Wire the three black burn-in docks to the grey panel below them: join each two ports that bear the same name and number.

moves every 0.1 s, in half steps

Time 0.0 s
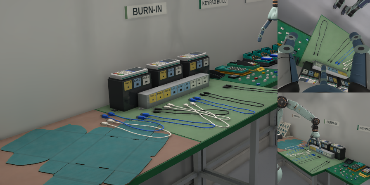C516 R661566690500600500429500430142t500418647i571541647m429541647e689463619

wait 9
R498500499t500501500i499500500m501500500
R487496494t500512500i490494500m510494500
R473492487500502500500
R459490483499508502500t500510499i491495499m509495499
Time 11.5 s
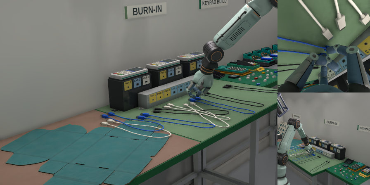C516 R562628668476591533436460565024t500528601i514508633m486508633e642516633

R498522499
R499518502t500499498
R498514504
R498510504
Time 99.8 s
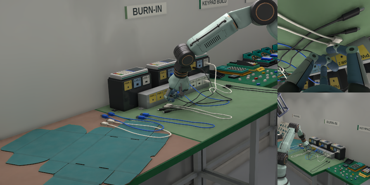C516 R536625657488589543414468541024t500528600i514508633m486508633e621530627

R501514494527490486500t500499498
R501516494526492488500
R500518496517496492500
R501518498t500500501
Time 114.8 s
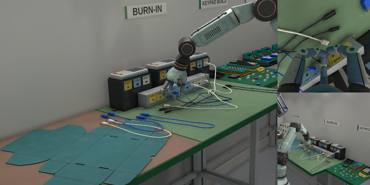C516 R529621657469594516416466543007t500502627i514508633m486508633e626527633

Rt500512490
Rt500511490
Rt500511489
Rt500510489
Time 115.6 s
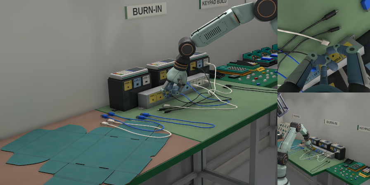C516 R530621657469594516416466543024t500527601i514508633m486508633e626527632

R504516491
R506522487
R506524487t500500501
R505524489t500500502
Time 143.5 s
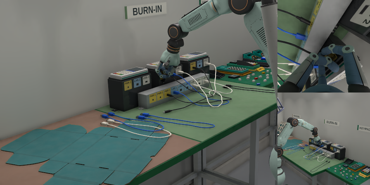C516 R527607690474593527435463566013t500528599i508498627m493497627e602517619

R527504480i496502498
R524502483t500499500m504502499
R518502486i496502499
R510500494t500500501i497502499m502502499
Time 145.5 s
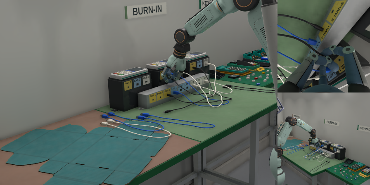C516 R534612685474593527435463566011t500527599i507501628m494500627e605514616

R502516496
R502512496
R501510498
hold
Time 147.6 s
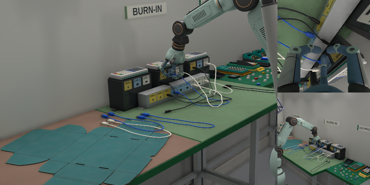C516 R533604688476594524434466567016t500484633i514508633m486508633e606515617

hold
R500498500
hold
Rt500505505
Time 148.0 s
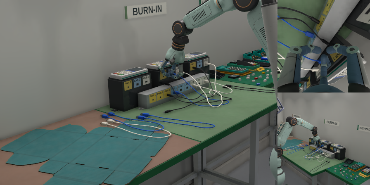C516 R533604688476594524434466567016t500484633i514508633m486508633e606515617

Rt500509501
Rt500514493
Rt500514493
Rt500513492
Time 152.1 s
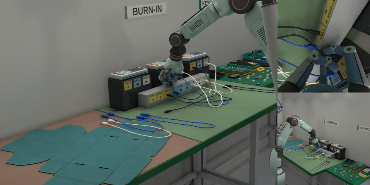C516 R532615685481594528449466579015t500528599i509502629m492502629e602517617

R504490497498492499500
R507480494499484497500
R513470495499476497500
R515470496497474496500
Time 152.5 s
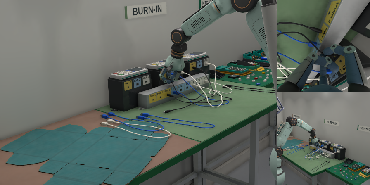C516 R533611684479594526440467573015t500528598i509503629m492502629e604515616

R514474498497478496500
R509482500499484497500
R504490500
hold
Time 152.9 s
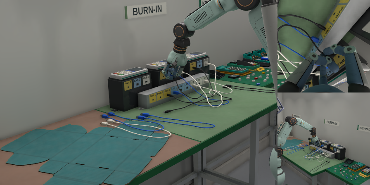C516 R535607684478595522431469565014t500528598i509503629m492502629e606514615

hold
hold
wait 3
R494500508498498499500
R486502516496496498500
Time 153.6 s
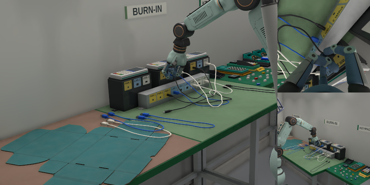C516 R535607684478595522431469565015t500528598i509503629m492502629e606514616

R486504516
R490502511
R492500507
R492500507
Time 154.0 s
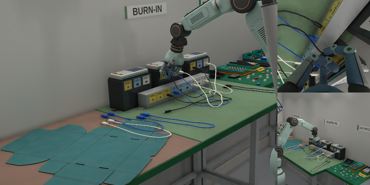C516 R532607687479596520430471565015t500528598i509503629m492502629e603516618

R493500506
hold
hold
R499500502
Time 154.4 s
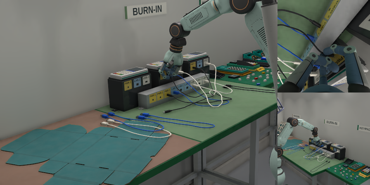C516 R532607687479596520430471565015t500528598i509502629m492502628e603517619

hold
hold
R493500506
R491500509
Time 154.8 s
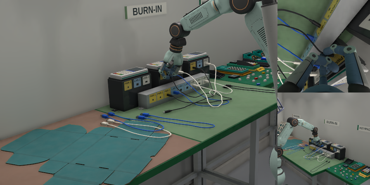C516 R531607688479596520430471565014t500528598i509501628m492501628e603517619

R489500510
R488500512500502500500
R487502514500504500500
R487502514500504500500
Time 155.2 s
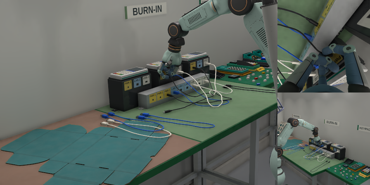C516 R530607689479596520431471566015t500528598i510498627m492497626e601518620

R484502515500504500500
R483502516499504502500t500500501m507506498
R487502514i493506499m504504499
Rt500500502i492506499m505504499
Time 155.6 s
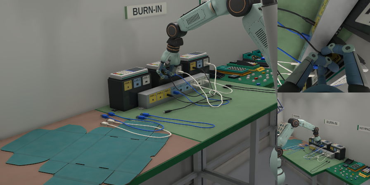C516 R529607690479596520433471568016t500528599i509496626m492495625e600520621

Rt500500502i496504499
Rt500500501
R492500507
R496500503t500499499
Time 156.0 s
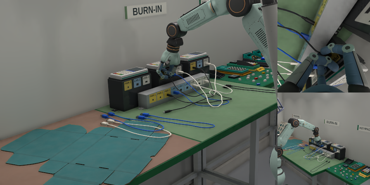C516 R529607690479596521433470568017t500528600i510495625m491494625e600520621

R500500500t500497501
R504500495t500499498i496504499
R505498494
R506498492t500501499i495501498m505502498
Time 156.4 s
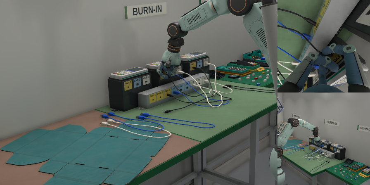C516 R530607690479595521433470568014t500526599i510499627m492498627e601519620

R509498491t500501501i495499497
hold
R504500495
hold
hold
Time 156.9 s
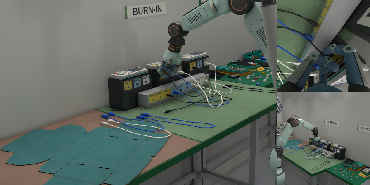C516 R530607689479596521433470568014t500527600i510500627m492500628e602518620

R505486494t500478523i505509506m493508506
R508472488t500460532i506511507m491509507
R507460477500492500500i507510507m491510506
R504460464500482500500t500476512i502504502m497504502
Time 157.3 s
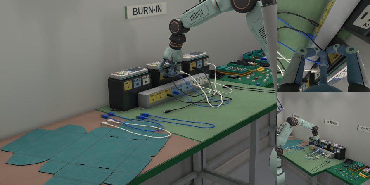C516 R531602686478596520431470566011t500494629i515509634m485508634e604515617

R501472456500474500500i500499499m501500499
R498486453500468500500
R496494452502466501500
R494498451499466502500i499499499m501499499
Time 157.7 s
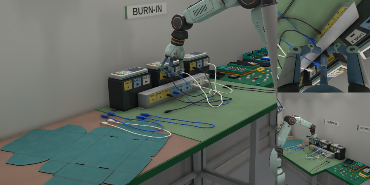C516 R531598676474595516418470549017t500484633i515508633m485509633e609511612

R494500451499464502500
R494504453500466500500
R494506453500466500500
R494508451499464502500
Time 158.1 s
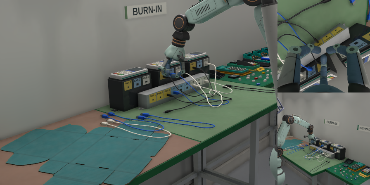C516 R530599665470595509409469526016t500484633i514508633m486508633e611510609

R494506453499464502500
R494508453499466502500
R492512452499466502500
R493514455499466502500
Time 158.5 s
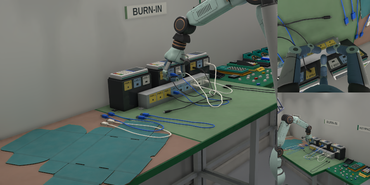C516 R528600655468595501405468502016t500484633i514508632m486508633e612509607

R495518455499464502500
R496522458499464502500
R493530463499466502500
R493536468499466502500
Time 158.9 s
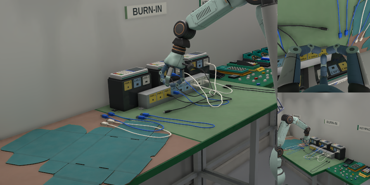C516 R527605645467594492409466477016t500484633i514508632m486508633e611509607

R496542476500464500500
R498544481500466500500
R499548488497472501500
R500548496497480501500
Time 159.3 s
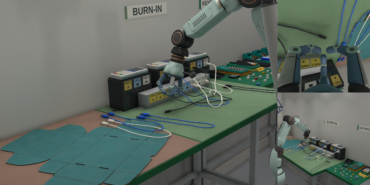C516 R526615641470594484417466455016t500484633i514508632m486508633e606512610

R500538500500490500500
R500526500
R500512500
R500504500
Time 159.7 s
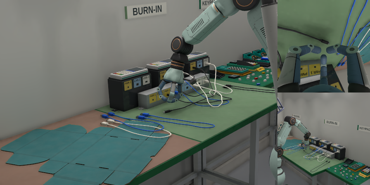C516 R526621641471594482419466452016t500484633i514508632m486508633e603514612

hold
hold
Rt500507503
Rt500506504
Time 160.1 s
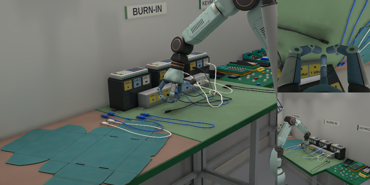C516 R526621641471594483419466452014t500487635i514508632m486508633e603514612

Rt500512496
Rt500514492
Rt500514492
Rt500513491
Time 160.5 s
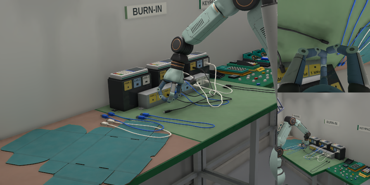C516 R526621641471594483419466452008t500503628i514508632m486508633e603514612

Rt500512490
Rt500511490
Rt500511489
Rt500510488
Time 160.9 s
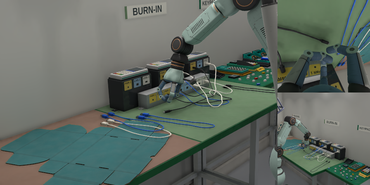C516 R526621641471594483419466452018t500518614i514508632m486508633e603514612

Rt500509488
Rt500508488
R500502500
R504508500t500503495
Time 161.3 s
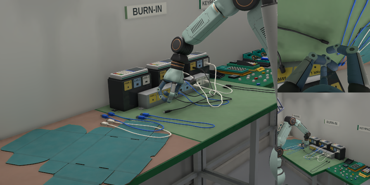C516 R526621641471594483419466452024t500527601i514508632m486508633e603514612

R512516499
R515522496499502502500
R515524496t500500501
R514522498500502500500
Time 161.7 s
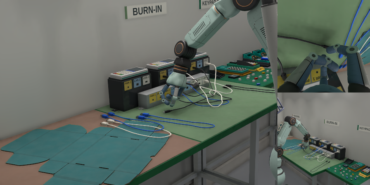C516 R529626640470594483419465453024t500528600i514508632m486508633e603514612

R510522498
R505520498500502500500t500500498
R501518498t500499498
R498514499t500499498
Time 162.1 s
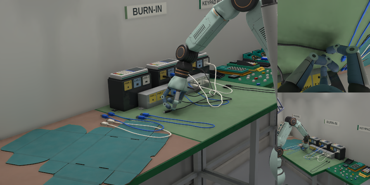C516 R530630640470594483418465454024t500527599i514508632m486508633e602515613

R496512498
hold
R498504499t500501500
Rt500501501
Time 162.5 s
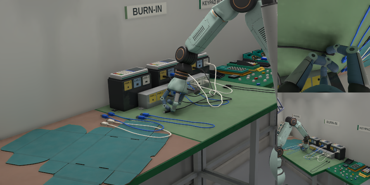C516 R529632639470594483418465454024t500527599i514508632m486508633e601515614

Rt500501502
hold
hold
Rt500499498i495497501m505497501
Ri492495494m508495494
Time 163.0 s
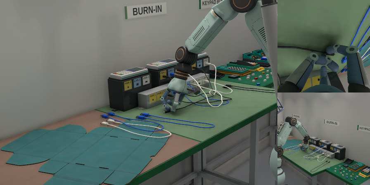C516 R529632639470594483418465454023t500528600i513507633m487507633e601516614

Ri492495494m508495494
Ri492496493m508496493
Ri491498493m509498493
Rt500500501i490500493m510499493
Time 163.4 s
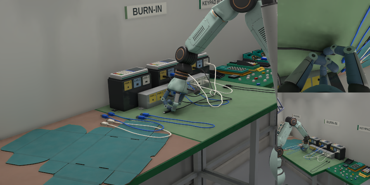C516 R529632639470594483418465454011t500527598i506502627m493503628e601516614

Rt500501501
Rt500501502
Rt500501502
Rt500500501
Rt500499498
Rt500499498
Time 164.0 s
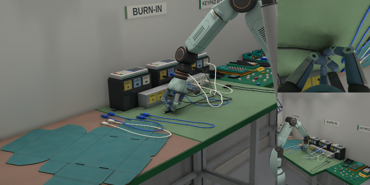C516 R529632639470594483418465454012t500527599i506503627m493503627e601516614

R500496500t500490512i505504506m496503505
R498478499t500464531i508505506m493505505
R496460500t500460530
R491456505
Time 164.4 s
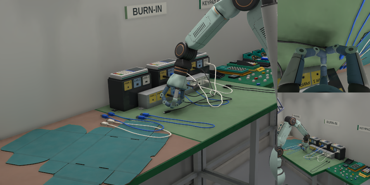C516 R529626640469594483418465454009t500493629i513507633m487507632e603514612

R486462507t500485506
R486474507t500495502
R489486504
R493494501
